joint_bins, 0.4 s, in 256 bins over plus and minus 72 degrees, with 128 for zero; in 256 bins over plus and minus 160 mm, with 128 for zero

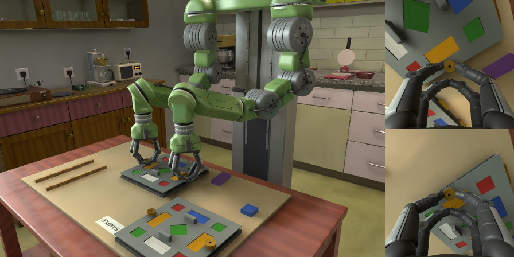R joints -10 -20 74 55 53 -138 -85, 478 -132 47, 1 0 -100, -84 55 -1, 16, tips 19 -16 145, 18 16 146, -18 5 141, -18 -5 141. L joints -19 -16 72 51 52 -137 36, 479 63 47, 0 0 -100, -83 56 0, 16, tips 18 15 145, 18 -16 146, -18 -5 141, -18 5 141. Torso joints 655. Base. Camera 1101 660 480, -71 -64 -30, -66 75 -3

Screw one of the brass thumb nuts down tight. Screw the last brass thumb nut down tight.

128 128 129 127 128 129 132 1 128 128 128 128 128 128 128 128 128 128 128 128 128 129 127 128 128 128 124 1 128 128 128 128 128 128 128 128 128 128 128 128 128 128 128 128
